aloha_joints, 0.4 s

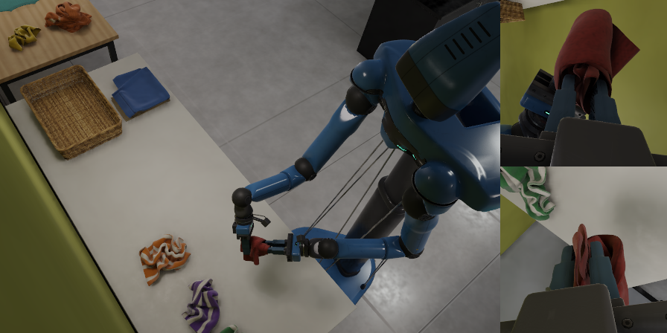R joints -17 24 83 34 -93 51, 559 64 1037, 2 58 -81, -45 -72 -53, 16. L joints -12 -23 120 -154 24 -35, 484 86 1069, 89 -38 -26, 42 89 15, 19. Torso joints 811. Base. Camera 845 631 2554, -22 -51 -83, -95 29 8
[-0.217, -0.406, 2.093, -2.691, 0.419, -0.616, 0.20, -0.305, 0.424, 1.448, 0.586, -1.626, 0.888, 0.17, 0.811, 0.000, 0.000, 0.000]

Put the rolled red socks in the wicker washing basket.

[-0.209, -0.430, 2.113, -2.670, 0.419, -0.637, 0.20, -0.288, 0.452, 1.392, 0.589, -1.611, 0.859, 0.12, 0.811, 0.000, 0.000, 0.000]
